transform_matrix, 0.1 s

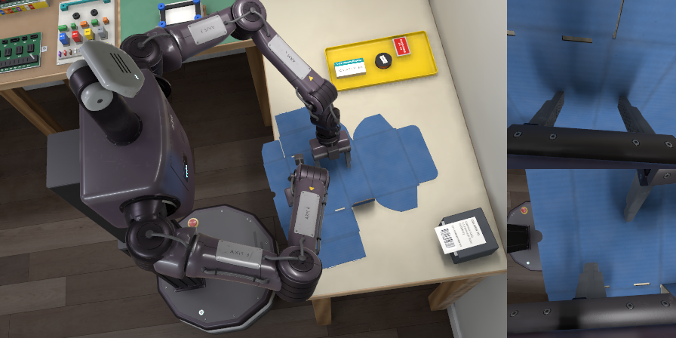R 401 -17 49, -2 18 -98, 99 12 0, 0. L 502 76 17, 4 -37 -93, 99 11 0, 80. Base. Camera 380 -557 1561, -7 40 -91, 98 -13 -14
right matrix: -0.115 0.993 -0.017 0.401 0.976 0.116 0.183 -0.017 0.184 0.005 -0.983 0.049; gripper: 0.000
left matrix: -0.105 0.994 0.042 0.502 0.920 0.114 -0.374 0.076 -0.377 0.000 -0.926 0.017; gripper: 0.080
base: 0.000 0.000 0.000

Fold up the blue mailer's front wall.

right matrix: -0.116 0.993 -0.010 0.346 0.989 0.116 0.092 -0.012 0.093 0.001 -0.996 0.042
left matrix: -0.106 0.993 0.044 0.502 0.922 0.114 -0.370 0.076 -0.372 0.001 -0.928 0.007
